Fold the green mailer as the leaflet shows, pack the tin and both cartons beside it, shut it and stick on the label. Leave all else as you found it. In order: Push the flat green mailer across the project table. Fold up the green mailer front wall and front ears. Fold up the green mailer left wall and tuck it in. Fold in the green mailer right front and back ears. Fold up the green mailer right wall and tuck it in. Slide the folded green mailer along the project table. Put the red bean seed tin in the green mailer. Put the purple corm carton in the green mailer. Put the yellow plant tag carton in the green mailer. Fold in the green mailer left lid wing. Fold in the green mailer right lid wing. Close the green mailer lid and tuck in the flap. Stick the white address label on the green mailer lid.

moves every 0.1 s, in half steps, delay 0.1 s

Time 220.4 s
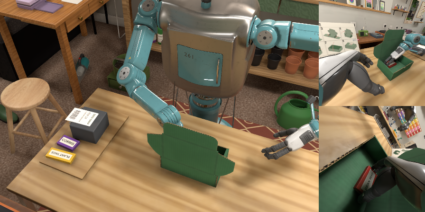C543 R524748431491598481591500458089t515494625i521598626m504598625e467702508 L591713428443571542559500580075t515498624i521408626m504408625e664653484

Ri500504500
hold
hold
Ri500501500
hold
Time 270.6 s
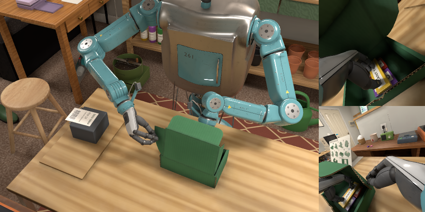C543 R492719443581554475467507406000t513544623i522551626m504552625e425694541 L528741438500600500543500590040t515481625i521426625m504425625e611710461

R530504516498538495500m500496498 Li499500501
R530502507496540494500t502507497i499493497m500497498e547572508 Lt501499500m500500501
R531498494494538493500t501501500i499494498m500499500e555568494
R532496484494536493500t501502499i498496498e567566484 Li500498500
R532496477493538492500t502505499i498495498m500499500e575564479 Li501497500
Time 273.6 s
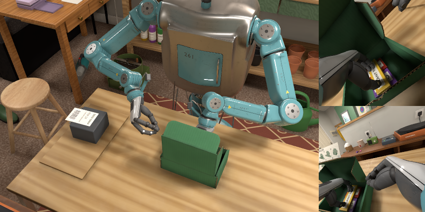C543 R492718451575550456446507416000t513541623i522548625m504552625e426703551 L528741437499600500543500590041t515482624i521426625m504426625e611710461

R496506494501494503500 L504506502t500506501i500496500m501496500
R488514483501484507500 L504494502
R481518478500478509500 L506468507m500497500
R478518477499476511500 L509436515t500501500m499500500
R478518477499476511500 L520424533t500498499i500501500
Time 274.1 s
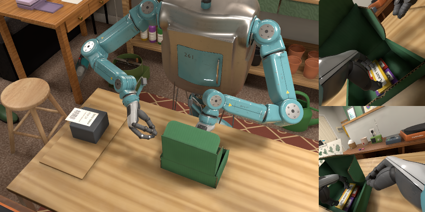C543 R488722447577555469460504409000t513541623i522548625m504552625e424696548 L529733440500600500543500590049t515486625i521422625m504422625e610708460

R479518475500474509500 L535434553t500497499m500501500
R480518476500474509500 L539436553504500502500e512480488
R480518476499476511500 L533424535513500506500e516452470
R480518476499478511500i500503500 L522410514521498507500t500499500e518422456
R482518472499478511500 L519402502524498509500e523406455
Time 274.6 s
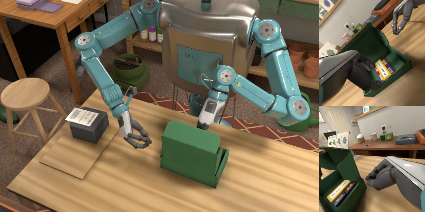C543 R483726441577561484478501402000t513541623i522548625m504552625e422684538 L537715449496600507543495590046t515484624i521423625m504423625e614698454

R495520467499476511500e525512459 L508402493525498512500e522400462
R512522459499474511500e538522447 L492406479529498513500e516402470
R522520453499474511500i501502500 L478410466529496513500e506410477
R527522451500476509500 L471416458527496512500e489436482
R525522450499476511500 L466440445520498509500e475466487
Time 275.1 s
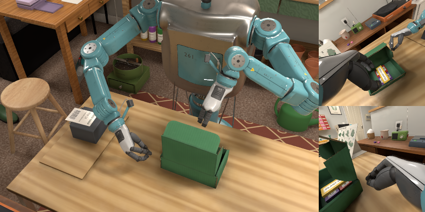C543 R486732431573568501501500400000t513541623i522548625m504552625e433689524 L534690444485594530542479588045t515483624i521423625m504423625e616675446

R525524450499476511500 L459478426511500505500
R519518463498482508500 L453504415
R510508483 L450512411
R500502496499498502500 L453518415
L460532424497498501500
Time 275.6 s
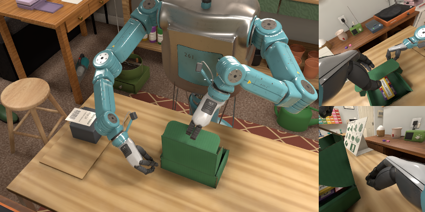C543 R490735424569572510514500401000t513541623i522548625m504552625e444690513 L522689423483592535543474587045t515483624i521423625m504423625e603673444

L472534445
L487520474
hold
hold
hold
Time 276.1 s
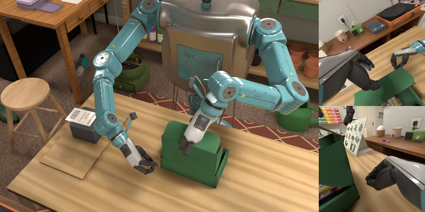C543 R490736424569572510514500401000t513541623i522548625m504552625e444690513 L518693416482592535542475587045t515483624i521423625m504423625e600674444

R500500500 L505514504
L506524511
L506524511
R503500499 L505520513
R510502498 L515522533
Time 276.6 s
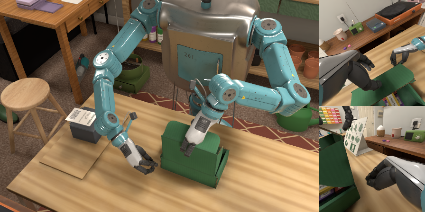C543 R490736424569572510514500401000t513541623i522548625m504552625e444690513 L519698418482592534542476587045t515483624i521423625m504423625e602677445

R520502494 L528524555
R542506486 L531528558
R560508479 L525532551e542516510
R573510476 L520536542
R575508475 L517536539499500502500
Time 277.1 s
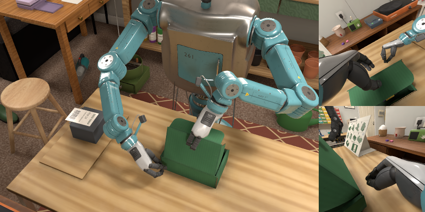C543 R502737420569572510514500401000t513541623i522548625m504552625e451691509 L526705432482592534542476587045t516483624i521423625m504423625e612682447

R573508480 L517536534489500506500
R562508489 L516530532481500509500
R537506495 L511520520486500507500
L503510508
L500506500500500500500t500494500i500503500
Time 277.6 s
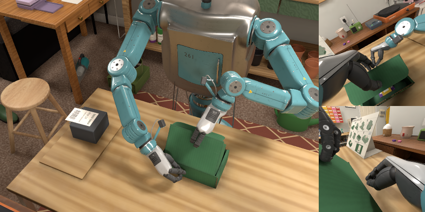C543 R514739417569572510514500401000t513541623i522548625m504552625e459692505 L529711438477594524543487589048t515485624i521423625m504421625e620686451

L500504500t500492500i500504500m500503500
hold
Lt500494499
Lt500496499
L500504500500500500500t500499500i501500500m500502500
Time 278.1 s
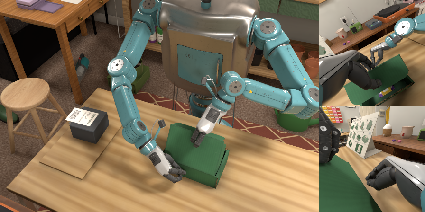C543 R514739417569572510514500401000t513541623i522548625m504552625e459692505 L529711438477594524543487589043t516481624i521426625m504421625e620687451

R501500503 L503510503492500503500i500499500m500501500
R502500505 L505516509486500507500t499500500
R504500506e491494500 L507518514482500510500t499500500i500498500
R504500506 L505520513480500511500
L506526511475500511500t499500500
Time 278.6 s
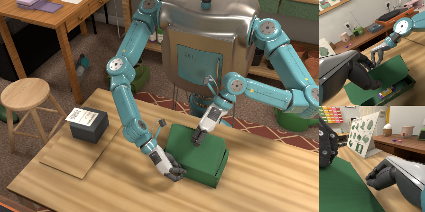C543 R515739419569572510514500401000t513541623i522548625m504552625e458691505 L530714440471595512543501590045t516483625i521424625m504422625e625690454

R501500503 L505532509472500514500
L502534505474500513500
L502532501480500511500m500501500
L502528501482498510500
L503526503483498508500
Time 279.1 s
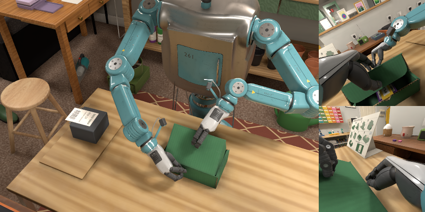C543 R515739419569572510514500401000t513541623i522548625m504552625e457691505 L530721441462592493542524588047t515485625i521424625m505422625e632696460

L504528506481500509500m499501500
L505528509478500510500t500497500m499502500
L508528512475500511500t500496500
L508526512475500511500t500495499e521522531
L505518509483500508500m500504499
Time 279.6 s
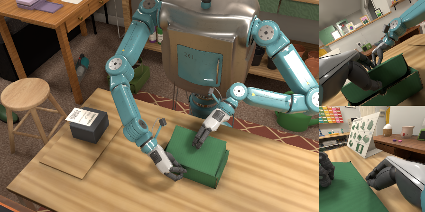C543 R515739419569572510514500401000t513541623i522548625m504552625e457691505 L532727444454585476539544581048t515485625i521424625m504420626e637702468

hold
Lt499496500m500506499
Lm500507499
Lt499495500m500508499
Lm500508498
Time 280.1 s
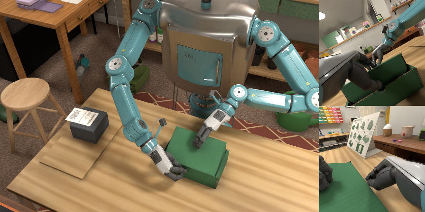C543 R515739419569572510514500401000t513541623i522548625m504552625e457691505 L532728444453584473539547579048t515484624i521423625m504420626e637703469

Lm500509498
hold
R502500501 Lm500509498
Lt500494499m501510497
hold
Lm500510497
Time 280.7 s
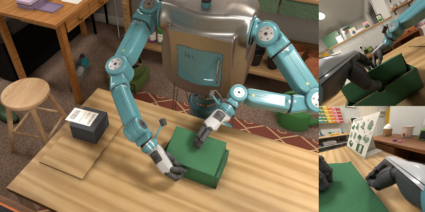C543 R515739419569572510514500401000t513541623i522548625m504552625e457691505 L532728444453584473539547579047t515484624i521423625m504421625e637703469

Lm500510498
L499502502504498495500t500498500i500496500m500507499
R498500499500498500500 L496502509511496490500m500506499
L493500516516496485500i500497500
Ri500502500 L491500520516496483500t500498500
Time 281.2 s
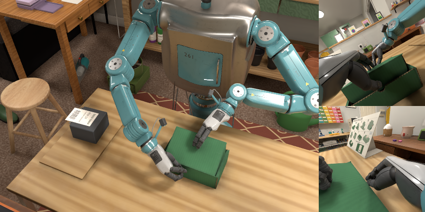C543 R515738419569572510515500401000t513541623i522548625m504552625e457691505 L531728445457587476539542582050t515485624i521420625m504421625e634704467

L495502515519496482500m500505499
L499506511525498483500t500502500m500502499
L503512508526500486500t500503500
L504516506523500488500t500503500m500501500
L502516505517500492500m500500501
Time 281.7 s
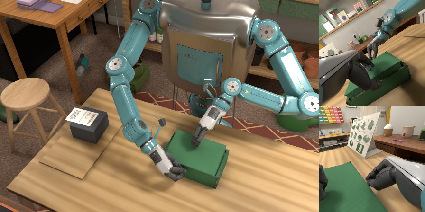C543 R515739419569572510515500401000t513541623i522548625m504552625e457691505 L531730450470595493542519589048t515485624i521420625m504424624e628703463

L500518504511500494500m500499501
L501516503509500495500m500499500
L502512501m500499500
L500508500m500499500
hold
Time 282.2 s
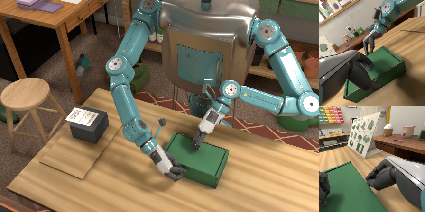C543 R515739419569572510515500401000t513541623i522548625m504552625e457691505 L532733451474597501543511590051t515486624i521420625m504422624e627703463

Lm499498501
hold
Lm499497502
R498496499i501504501 L500504500t500497500i500503500m500501502e502494496
R489478499t501498500i501507501m500504500 L501496498t500491500i500508500m500507501
R477460503t501490501i502513502m500509501 L505482498t500496500i500505500m500504501
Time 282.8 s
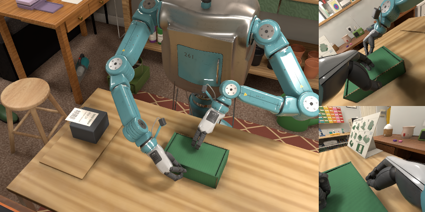C543 R514737419569572510515500401000t513541623i522549625m504553625e456690505 L532732451474597501543511590046t515483624i521423625m504422625e627702462

R469454510t501486500i502519502m500512500 L524458487500502500500t500495500m500502500
R467456520t501488500i501516501m500510500 L540444474498508499500t501490498i500506499m500503499
R465462528t500494500i499511499 L538460469497520497500t501484496i500510498m500505498
R464466532i498503498 L526482468497530497500t500499500i500504500m500505500
R463466534t500500501 L518494466495534496500t499503502i500501501m500503501
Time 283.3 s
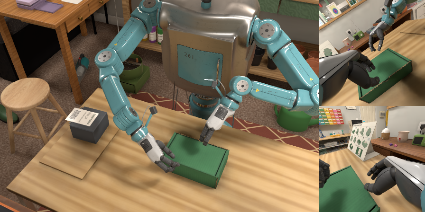C543 R504725425569572510515500401025t514527624i522567626m504566625e444685511 L540723444477597503557511582026t515472623i521432625m504430625e637692462

R463466534t501501501i499499499e453476531 L515496467495536496500t500502501m500500501
R463466534 L514496469496538494500t500501500m500501500
R463466534 L517496468494538493500t500501500
R463470534t501501500i500499500 L517498468494536495500
R460474535 L517498468495536496500
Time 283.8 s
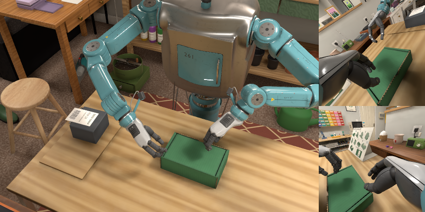C543 R495717433569572510515500401023t515528624i521566625m504566625e433680520 L544723437483598505579511560028t515475624i521432625m504431625e643684462

R456480535 L515496467495536496500
R454482534 L515496467494536495500
R454484534 L516496470494536493500
R456484535e472488538 L516496470494538493500
R454486534 L516496470494538493500
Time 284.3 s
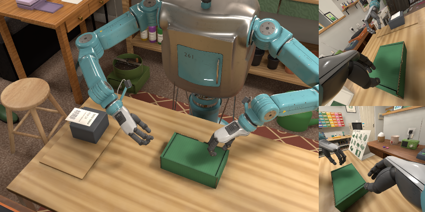C543 R482712443569572510515500401023t515528624i521565625m504566625e424677530 L549721428490599505596508527028t515475624i521432625m504431625e642681460

R453486536 L515496467494538495500
R453484536 L516498470494536495500e479494484
R454484534 L516498470494536493500
R454484534 L516496470494536493500
R454486534 L516496470496538494500
